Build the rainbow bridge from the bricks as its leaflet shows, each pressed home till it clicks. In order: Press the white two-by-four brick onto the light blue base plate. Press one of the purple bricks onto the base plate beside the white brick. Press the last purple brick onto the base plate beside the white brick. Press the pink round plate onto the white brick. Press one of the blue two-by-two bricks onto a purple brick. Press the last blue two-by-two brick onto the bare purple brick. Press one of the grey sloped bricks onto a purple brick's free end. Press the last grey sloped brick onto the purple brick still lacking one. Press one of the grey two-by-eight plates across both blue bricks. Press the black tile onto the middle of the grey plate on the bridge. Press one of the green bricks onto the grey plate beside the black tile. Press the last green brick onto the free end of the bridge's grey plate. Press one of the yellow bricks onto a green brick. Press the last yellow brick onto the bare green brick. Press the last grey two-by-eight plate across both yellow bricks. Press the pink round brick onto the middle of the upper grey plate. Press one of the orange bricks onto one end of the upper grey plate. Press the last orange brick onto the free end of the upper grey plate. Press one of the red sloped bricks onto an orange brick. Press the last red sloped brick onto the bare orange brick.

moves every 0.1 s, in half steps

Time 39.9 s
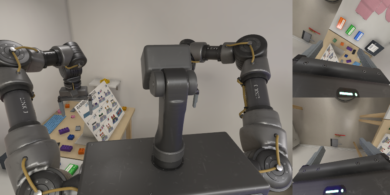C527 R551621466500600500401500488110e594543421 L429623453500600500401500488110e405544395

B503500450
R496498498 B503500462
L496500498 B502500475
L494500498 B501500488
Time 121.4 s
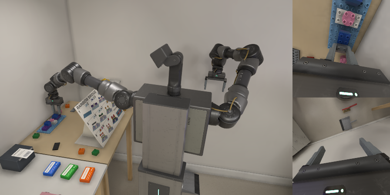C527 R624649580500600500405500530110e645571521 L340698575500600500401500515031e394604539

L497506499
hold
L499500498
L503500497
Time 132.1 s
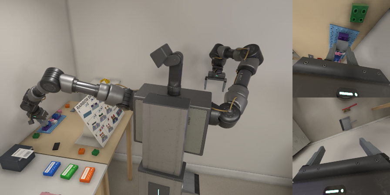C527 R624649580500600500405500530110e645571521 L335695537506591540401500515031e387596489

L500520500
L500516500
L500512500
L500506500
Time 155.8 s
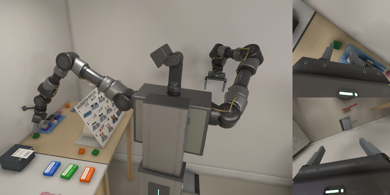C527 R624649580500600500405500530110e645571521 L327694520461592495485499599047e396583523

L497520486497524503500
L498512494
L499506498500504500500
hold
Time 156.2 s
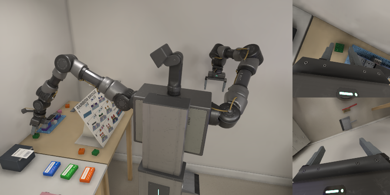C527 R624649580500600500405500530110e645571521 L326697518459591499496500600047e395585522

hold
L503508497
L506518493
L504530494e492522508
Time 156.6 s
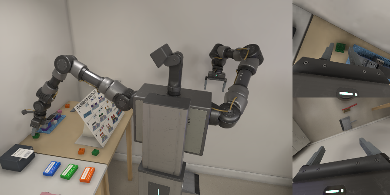C527 R624649580500600500405500530110e645571521 L327700518459591498496500600047e394586522

L501534497
L500532500
L501524502
hold
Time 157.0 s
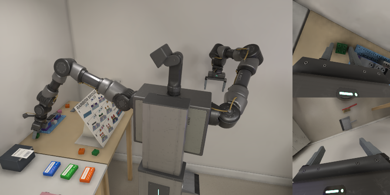C527 R624649580500600500405500530110e645571521 L327706517460591498496500600047e392590523

L502504499
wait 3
L500500500500500500460
L500498500500500500460
L500498500500500500460
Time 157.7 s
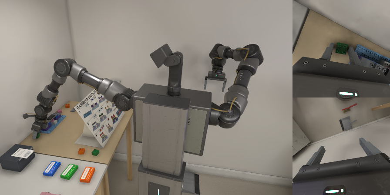C527 R624649580500600500405500530110e645571521 L327706517460591498496500600044e392591523

L500500500500500500460
L500500500500500500469
hold
L500488500
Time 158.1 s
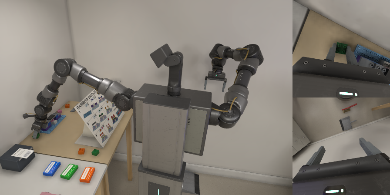C527 R624649580500600500405500530110e645571521 L327706517460591498496500600031e392591523

L500468500
L502450506500512500500
L504446516500530500500
L507454532500548500500
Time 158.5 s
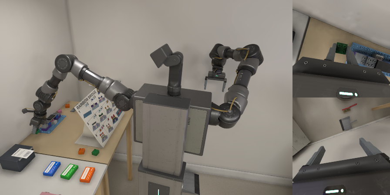C527 R624649580500600500405500530110e645571521 L327696520459591503508500600031e395585523

L509464553500558500500
L512472564500564500500
L513474573500566500500
L515478572500566500500
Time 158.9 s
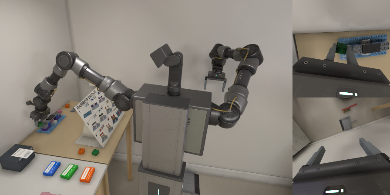C527 R624649580500600500405500530110e645571521 L329691532465591520549501587031e397581522

L517480573502566499500
L516482571502566499500
L516484571502566499500
L517486573500566500500
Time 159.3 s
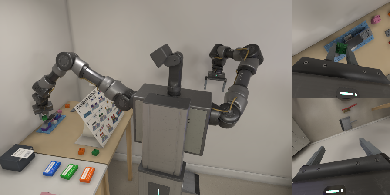C527 R624649580500600500405500530110e645571521 L333687546477591533583500557031e397582523

L519486572500566500500
L519488572500564500500
L518488570502564499500
L518494564502562499500
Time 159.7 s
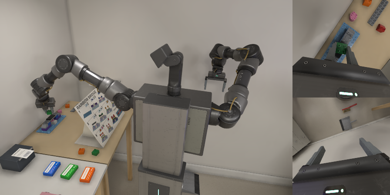C527 R624649580500600500405500530110e645571521 L336685560494592540599500516031e395586524

L517500556502554499500
L513508542500542500500
L510512528501532502500
L506512515500522500500
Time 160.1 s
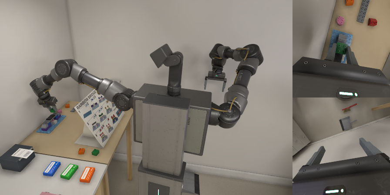C527 R624649580500600500405500530110e645571521 L339687568505591540599500487031e392593526

L502508506
hold
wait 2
L500502500
L501508502
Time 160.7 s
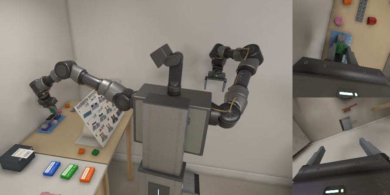C527 R624649580500600500405500530110e645571521 L339688568506591540599500485031e391595526

L501516502
L500518500
L499516498
L499510498
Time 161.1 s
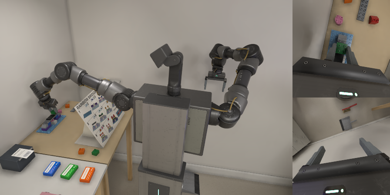C527 R624649580500600500405500530110e645571521 L339691569506591540599500485031e391597526

L499506498501500502500
L497502499
L498500496
L500502496
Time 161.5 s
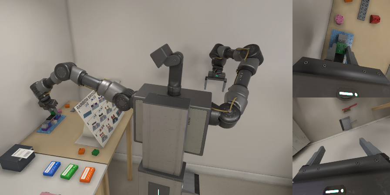C527 R624649580500600500405500530110e645571521 L338692568506591540599500485031e391598526

L504502498
L504502500
L502502504
hold
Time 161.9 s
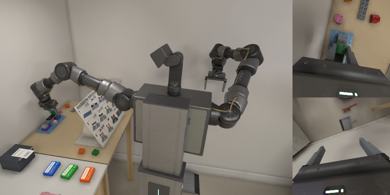C527 R624649580500600500405500530110e645571521 L339692568506591540599500485031e391597526

hold
L499502498
L499508498
L500516500
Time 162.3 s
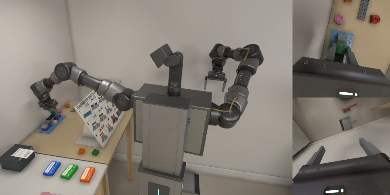C527 R624649580500600500405500530110e645571521 L339692568506591541599500485031e391598526

L500520500497500499500
L501524502
L501522502
hold
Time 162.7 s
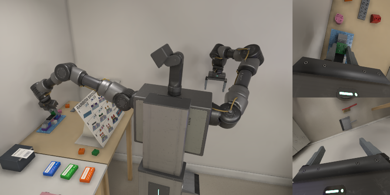C527 R625649580500600500405500530110e645571521 L339693568506591540599500485031e390599526

L500514500
L499508498
L499504498500500500500
L499502498
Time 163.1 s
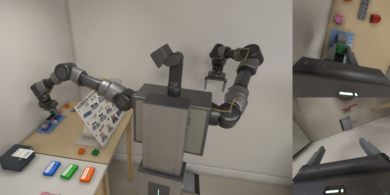C527 R624649580500600500405500530110e645571521 L339693568506591540599500485031e390598526

hold
hold
L500502500500500500517
hold
hold
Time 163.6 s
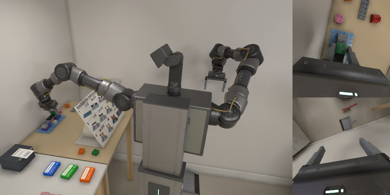C527 R624649580500600500405500530110e645571521 L339693568506591540599500485043e390598526

hold
hold
hold
L501488497
L501468497e506484504
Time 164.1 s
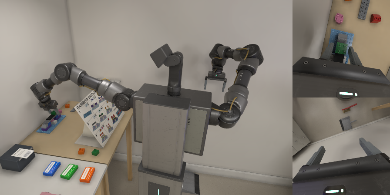C527 R624649580500600500405500530110e645571521 L339693568506591540599500485048e391598526

L507448497e514462503
L520432492e523442503
L538434482
L556446473
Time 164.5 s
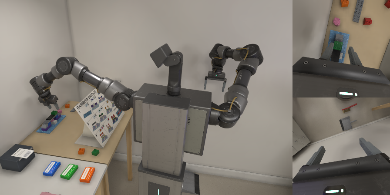C527 R624649580500600500405500530110e645571521 L342681567506591540599500485048e395588527

L559464471
L550478475
L530488483
L514496492
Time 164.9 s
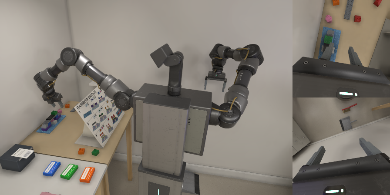C527 R624649580500600500405500530110e645571521 L352676562506591540599501485048e401577529

hold
hold
hold
L500498500
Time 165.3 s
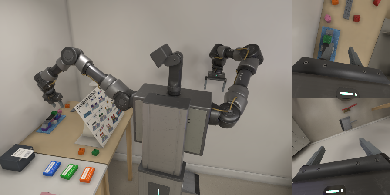C527 R624649580500600500405500530110e645571521 L352676562506591540599500485048e402577529

R500496500 L500494500
R500486500e500486500 L500486500e500488500
R500474500e500474500 L500474500e498476501
R502464499e502462499 L500464500e498464501
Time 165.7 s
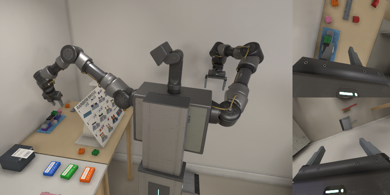C527 R624645580500600500405500530110e645568521 L352672562506591540599500485048e402574529

R501458497e500458500 L499456498e500458500
R502448499e497452499 L500448500e502452499
R500446500e497450499 L500446500e504450498
R500448500e497450499 L500448500e502450499
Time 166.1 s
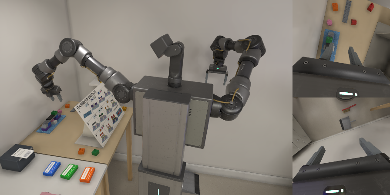C527 R624635580500600500405500530110e644559521 L352662562506591540599500485048e402565529

R499452498e500454500 L502452499e500452500
R500454500e500454500 L502454499e500454500
R500456500e500454500 L500454500e500454500
R500454500e500452500 L500452500e500454500
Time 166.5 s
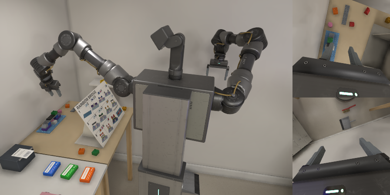C527 R624626580500600500405500530110e644550521 L352653562506591540599500485048e402556529

R500452500e500452500 L500450500e500452500
R500454500e500454500 L500454500e500454500
R502452499e500454500 L500452500e500454500
R502456499e500456500 L500456500e500456500
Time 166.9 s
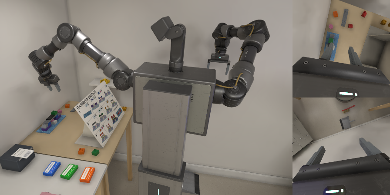C527 R624616580500600500405500530110e644541521 L352643562506591540599500485048e402547529

R500458500e502456499 L502458499e500456500
R500456500e500456500 L502456499e500456500
R500456500e500456500 L500456500e500456500
R500456500e500456500 L500454500e500456500
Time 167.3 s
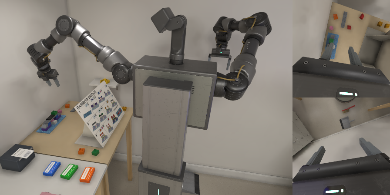C527 R624608580500600500405500530110e644532521 L352635562506591540599500485048e402538529

R499456498e500456500 L500456500e500456500
R502456499e500456500 L500456500e500456500
R502456499e500456500 L500456500e500456500
R500456500e500456500 L502456499e500456500
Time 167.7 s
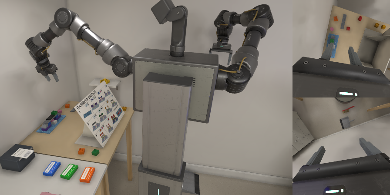C527 R624599580500600500405500530110e644523521 L352626562506591540599500485048e402529529

R500456500e500456500 L502456499e500456500
R500456500e500456500 L499456498e500456500
R500458500e503456501 L499456498e498458501
R500462500e505458502 L500462500e496460502
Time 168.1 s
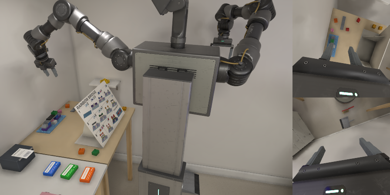C527 R624590580500600500405500530110e644514521 L352617562506591540599500485048e402520529

R502472499e505466502 L500472500e496468502
R502484499e503480501 L500484500e496480502
hold
hold
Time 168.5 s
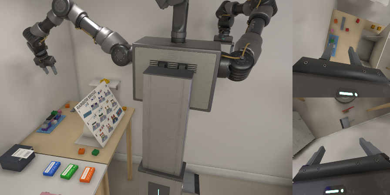C527 R624588580500600500405500530110e645510521 L352615562506591540599500485048e402516529

hold
hold
hold
B500500503
B500500515
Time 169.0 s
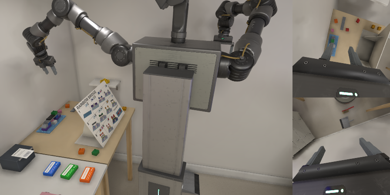C527 R624588580500600500404500529110e645510521 L352615560506591540599500485048e402516529

B500500533
R496498500 L497500497 B500500549
R491498499 L494502496 B500500558
L494502495 B500500560
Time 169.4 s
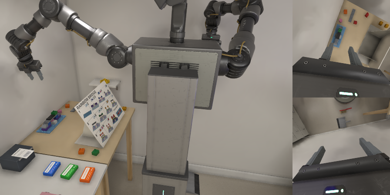C527 R604588593500600500401500515110e636510536 L339615532500591540600500500048e394516511

B500500554
B500500542
B500500525
R508500503 L507496503
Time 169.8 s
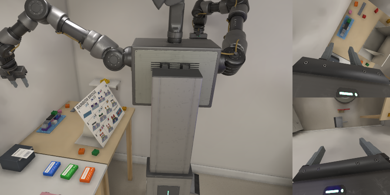C527 R589588599500600500400500504110e625510548 L332615510495591541599500511048e388516492

R508500501 L505496507
L503498506
hold
hold
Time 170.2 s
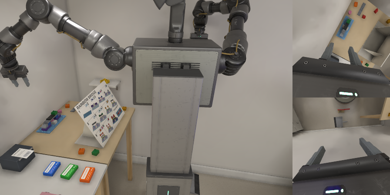C527 R591588599500600500400500504110e626510548 L332615512495591540599500511048e389516493

hold
hold
hold
hold
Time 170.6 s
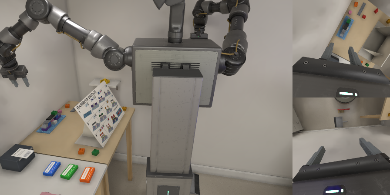C527 R590588599500600500400500504110e626510548 L332615511495591540599500511048e389516493

L516510496499490496500
L531524490499478490500
L548540484498466484500
L560546480497458480500
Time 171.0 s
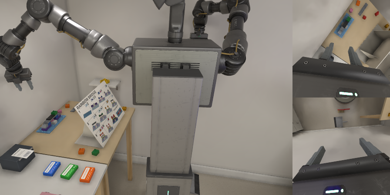C527 R590588599500600500400500504110e626510548 L339620509496592539596493527048e389515494

L574556476497450478500
L579560473497446476500
L583566473497444474500
L585566473496444472500e490516503
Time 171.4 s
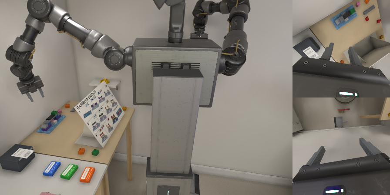C527 R591588599500600500400500504110e626510548 L355632504497593536577479560048e389515494

L585566473496442472500
L583566471494442472500
L585566473496442472500
L585564473497442474500
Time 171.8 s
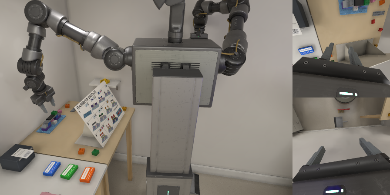C527 R590588599500600500400500504110e626510548 L371646499501594533543470585048e386520493

L585564473497444474500
L585566475496444472500
L583566475496444472500
L583564475497442474500
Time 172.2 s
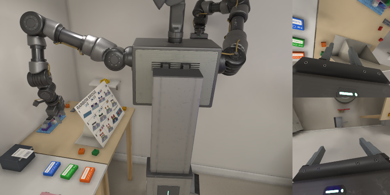C527 R590588599500600500400500504110e626510548 L388659494506594532501468595048e381531489

L585564475497442474500
L585564473497442474500
L583566473496442472500
L585566475496442472500
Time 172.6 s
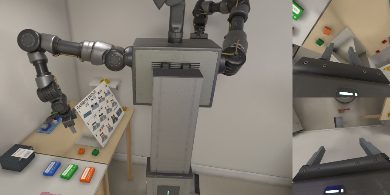C527 R590588599500600500400500504110e626510548 L404672489510594533458474587048e375549485

L583564475497444474500
L583566475495444474500
L583568475495442474500
L580566477497444474500
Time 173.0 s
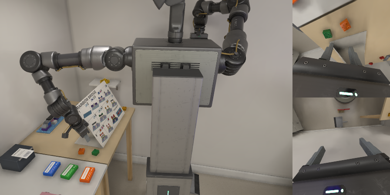C527 R590588599500600500400500504110e626510548 L421685484513593535425487564048e374572482

L570564479497448476500
L554558483497456480500
L535548489498466486500
L522536495499476490500
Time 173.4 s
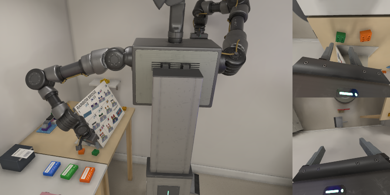C527 R590588599500600500400500504110e626510548 L431695481515592538409498541048e378592477

L510520497499488494500
L504508499
hold
hold
hold
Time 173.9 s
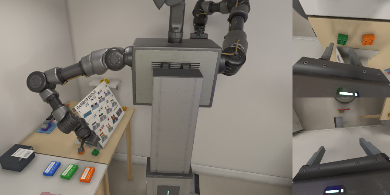C527 R590588599500600500400500504110e626510548 L431697481515591538407500537048e379595477

L500514500
L500530500
L500536500
L500534498
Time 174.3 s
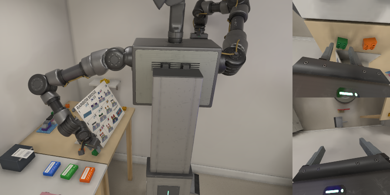C527 R590588599500600500400500504110e626510548 L431703481515591538407500538048e380598477

L500526498
L500518500
hold
hold
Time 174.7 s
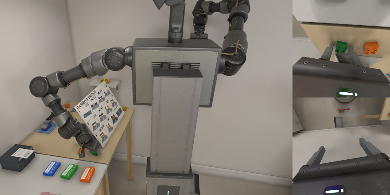C527 R590588599500600500400500504110e626510548 L431706481515591538407500538048e381601476

hold
L500500500500498500460
L500500500500498500460
L500500498500500500460
L500500498500500500461
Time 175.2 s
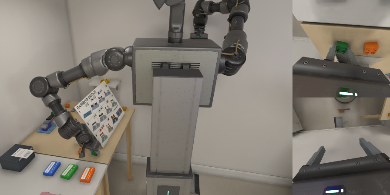C527 R590588599500600500400500504110e626510548 L431706481515591538407500537031e381601476

hold
hold
L502496500
L502478500
L500454500
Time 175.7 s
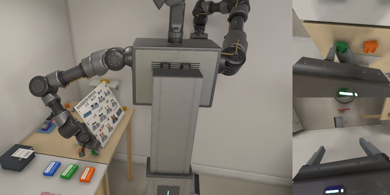C527 R590588599500600500400500504110e626510548 L431703481515591538407500537031e381600476

L494428503
L487412506500496500500
L468402514500494500500
L443406526500494500500
